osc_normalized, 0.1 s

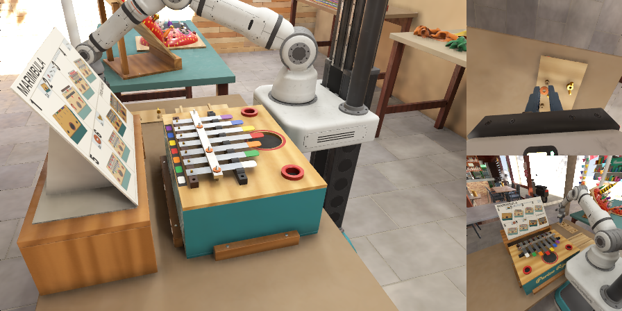R 693 -269 52, 0 0 -100, 22 -98 0, 17. Base. Camera 593 983 609, -27 -80 -53, -95 31 1

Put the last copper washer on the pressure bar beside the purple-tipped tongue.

[-0.076, 0.097, 0.100, 0.000, 0.000, 0.000, 1.00, 0.000, 0.000, 0.000]
